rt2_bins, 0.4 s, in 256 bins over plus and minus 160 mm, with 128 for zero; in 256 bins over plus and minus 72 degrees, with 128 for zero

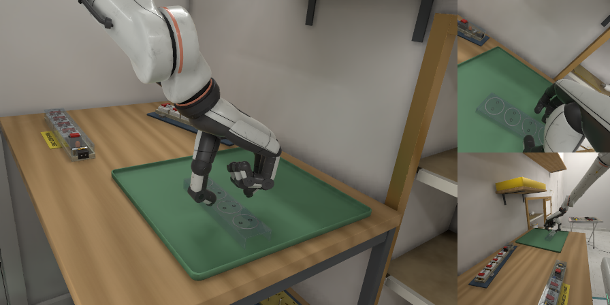R 532 -288 43, 0 1 -100, 100 -4 0, 34, tips 22 28 161, 22 105 163, 9 62 105, -14 57 94, -30 56 85. Camera 207 -762 365, 51 77 -38, 85 -53 8

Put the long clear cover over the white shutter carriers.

0 129 129 127 128 128 128 192 128 128 128 128 128 128 128 128 128 128 128 128 128 128 128
